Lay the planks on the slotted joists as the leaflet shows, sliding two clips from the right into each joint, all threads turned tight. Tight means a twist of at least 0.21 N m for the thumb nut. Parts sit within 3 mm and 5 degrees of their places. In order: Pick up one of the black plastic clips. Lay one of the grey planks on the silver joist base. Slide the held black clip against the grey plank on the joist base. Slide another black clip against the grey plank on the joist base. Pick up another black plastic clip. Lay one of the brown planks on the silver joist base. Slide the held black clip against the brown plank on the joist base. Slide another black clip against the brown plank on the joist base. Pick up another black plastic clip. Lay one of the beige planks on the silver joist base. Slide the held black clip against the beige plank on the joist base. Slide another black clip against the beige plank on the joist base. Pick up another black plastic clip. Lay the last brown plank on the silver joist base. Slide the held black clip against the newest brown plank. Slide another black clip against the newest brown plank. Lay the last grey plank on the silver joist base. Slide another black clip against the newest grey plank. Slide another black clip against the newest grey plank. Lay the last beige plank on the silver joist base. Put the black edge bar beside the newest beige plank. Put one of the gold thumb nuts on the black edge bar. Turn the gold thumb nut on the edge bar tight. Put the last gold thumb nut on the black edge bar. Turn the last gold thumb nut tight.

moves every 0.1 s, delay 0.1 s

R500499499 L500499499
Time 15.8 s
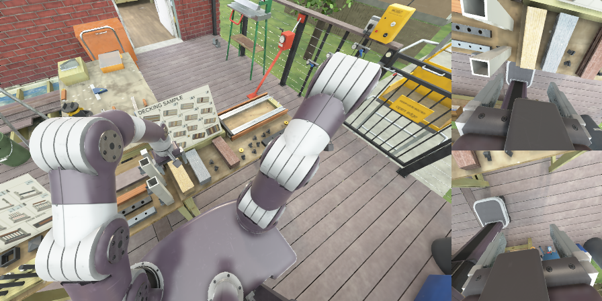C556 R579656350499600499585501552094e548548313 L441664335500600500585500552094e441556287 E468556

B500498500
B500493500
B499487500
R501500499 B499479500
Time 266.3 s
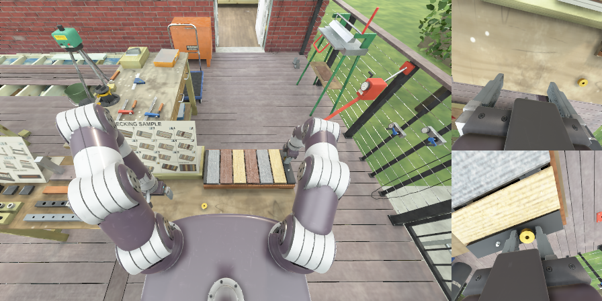C555 R587708376500600500510500599037e571600332 L420699316500600500600500500094e421571313 E500555

hold
R500499499501500499463
hold
R499499499500500500500
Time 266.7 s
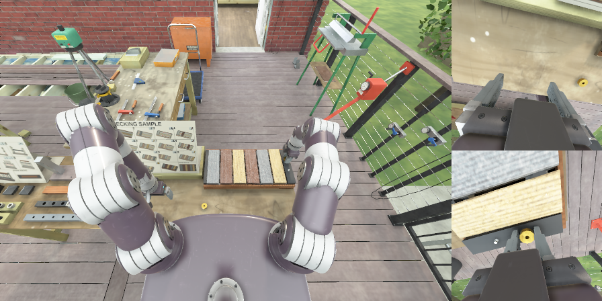C555 R587708376500600500508500600027e571599331 L420699316500600500600500500094e421571312 E500555

hold
R500499499500512500500
R500499499500533500500
R500499499500549501500
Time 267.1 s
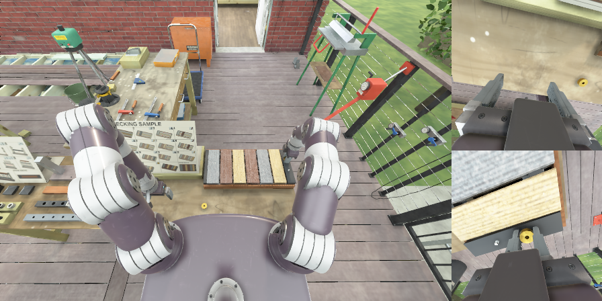C555 R587708376500600500529500596027e571600332 L420699316500600500600500500094e421571313 E500555

R500499499500554501500
R500499499500555501500
R500499499500555501500
R500499499501555501500
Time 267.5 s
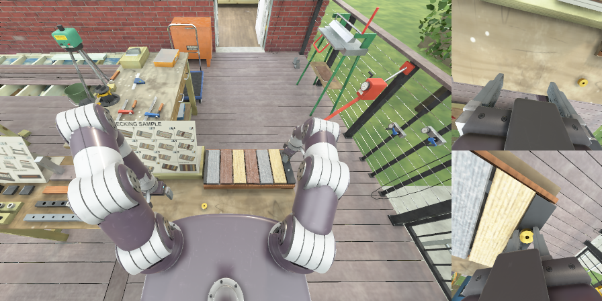C555 R587708376500600499588500548027e571600332 L420699316500600500600500500094e421571313 E500555

R500499499501555501500
R500499499501555501500
R500499499500555500500
R500499499500556501500
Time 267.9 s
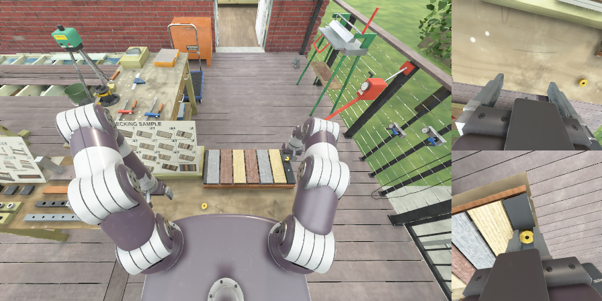C555 R587708376500600499596499472027e571600332 L420699316500600500600500500094e421571313 E500555

R500499499501556501500
R500499499501555500500
R500499499501555501500
R500499499501555501500
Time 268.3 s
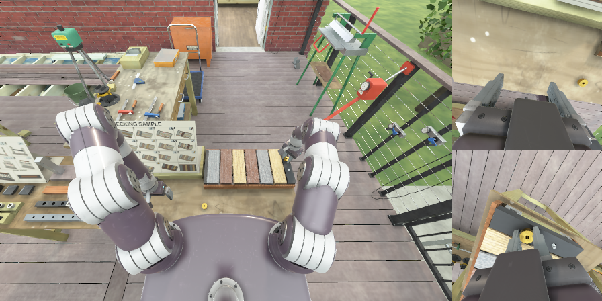C555 R587709376500600499547499412027e571600331 L420699316500600500600500500094e421571312 E500555

R500499499501555500500
R500499499501555500500
R500499499501555500500
R500499499501543500500
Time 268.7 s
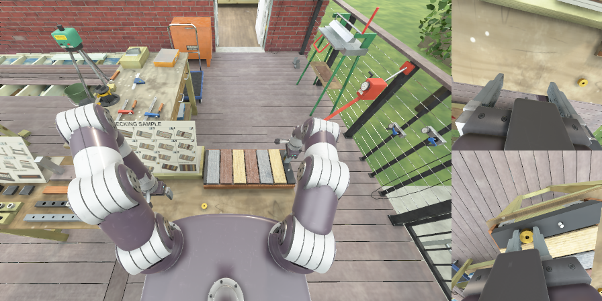C555 R587709376500600499471499404027e571600332 L420699316500600500600500500094e421571312 E500555

R500499499501523500500
hold
hold
hold
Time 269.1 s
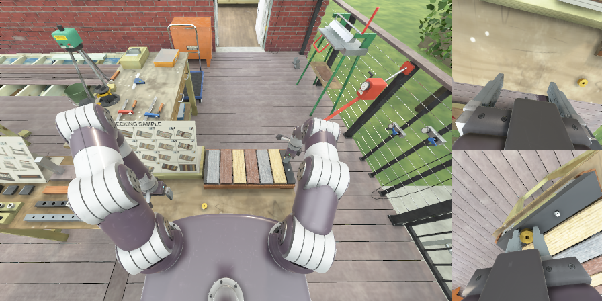C555 R587709376500600500454500411027e571600332 L420699316500600500600500500094e421571313 E500555

R500499499500502500518
hold
hold
hold
hold
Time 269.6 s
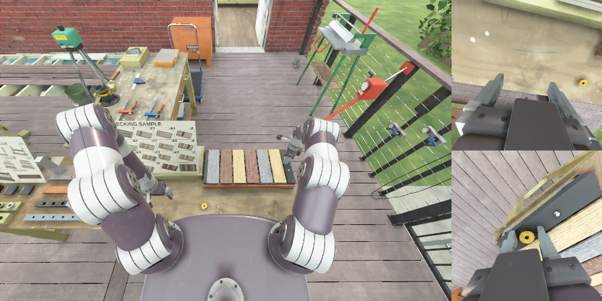C555 R587709376500600499453499412045e571600332 L420699316500600500600500500094e421571313 E500555

hold
R496491497500499500500
R491483494500497500505
R478484487500492500500
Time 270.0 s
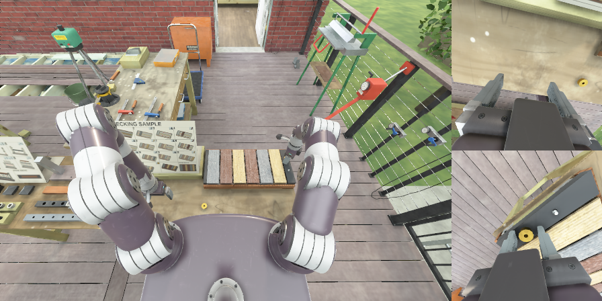C555 R585705375500600500454500411047e569596331 L420699316500600500600500500094e421571312 E500555

R465491479500487500500
R456496475500484500500
R452498473500483500500
R451500472499482501500
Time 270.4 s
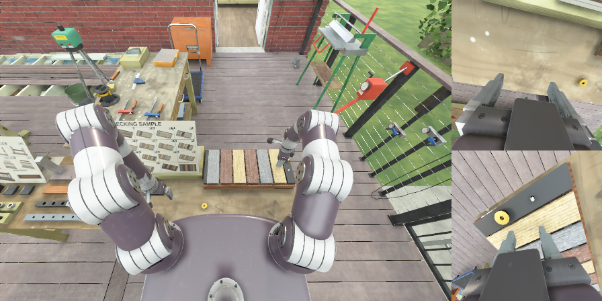C555 R569703366501600500473500404050e560587329 L420699317500600500600500500094e421571313 E500555

R451500472499482501500
R451500473500482501500
R451500472500482500500
R450500472499482500500
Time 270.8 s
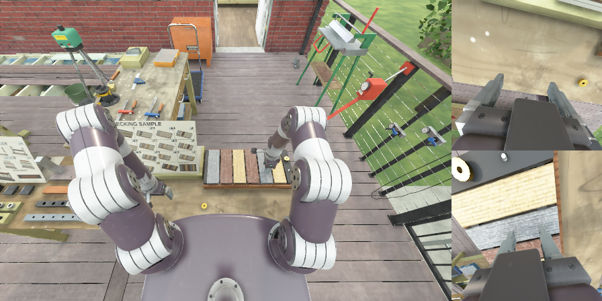C555 R549703355501600500499500400050e547582326 L420699317500600500600500500094e421571313 E500555

R450500472499482501500
R451499473500483501500
R451499472500483501500
R451500472499482501500
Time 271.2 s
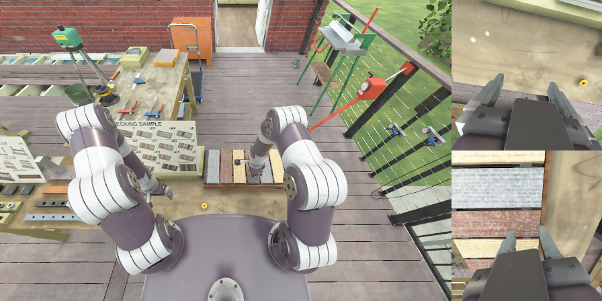C555 R529703344501600500523500403050e533579322 L420699317500600500600500500094e422571313 E500555

R451500472499482501500
R451500473500482501500
R451500472500482501500
R451500472500482501500
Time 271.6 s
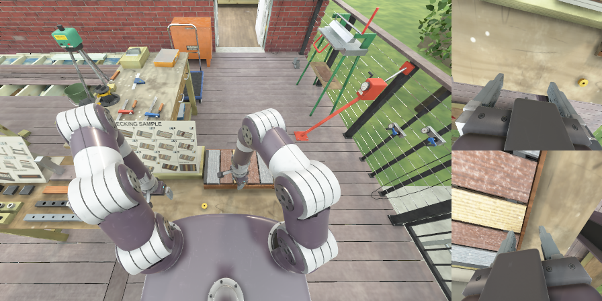C555 R509703334501600500547500412050e517579316 L420699317500600500600500500094e422571313 E500555

R450499472499482501500
R450499472499482501500
R451500472499482501500
R451500472500482501500
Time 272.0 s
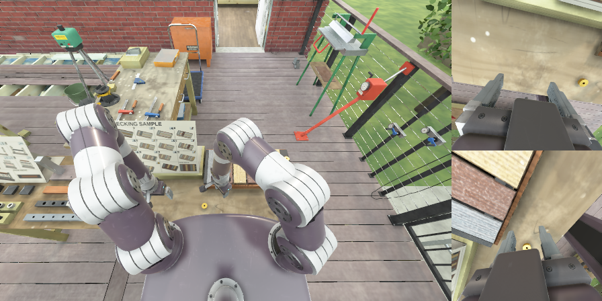C555 R491703324501600500566500425050e506579309 L420699317500600500600500500094e422571313 E500555

R452501473500483501500
R458505476500485501500
R467511481499488501500
R481519489499493501500
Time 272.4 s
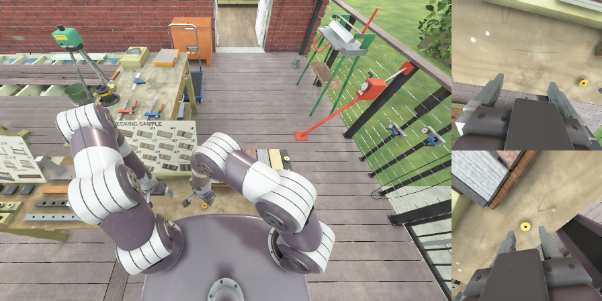C555 R472705314501600500582500443050e492583299 L420699317500600500600500500094e422571313 E500555

R493523495
R499516499
hold
hold
